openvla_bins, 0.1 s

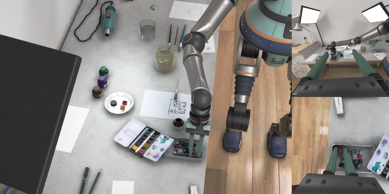R 175 207 1547, -5 88 46, -98 -13 15, 19. L 593 -138 1421, -100 6 7, 1 -68 73, 80. Camera 1313, -3 -67 -75

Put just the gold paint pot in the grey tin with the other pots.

128 126 126 128 128 128 93 128 128 128 128 128 128 255
